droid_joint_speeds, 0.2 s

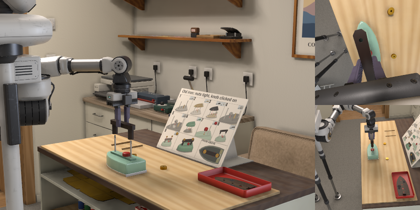R joints -73 104 79 122 72 92 39, 627 61 192, 0 -1 -100, 100 0 0, 25. Torso joints 660. Base. Camera -355 -1483 580, 59 79 -17, 80 -60 0

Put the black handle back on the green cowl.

[0.00, -0.02, 0.04, 0.02, 0.04, -0.03, -0.01, 0.85, 0.000, 0.000, 0.000, 0.00]
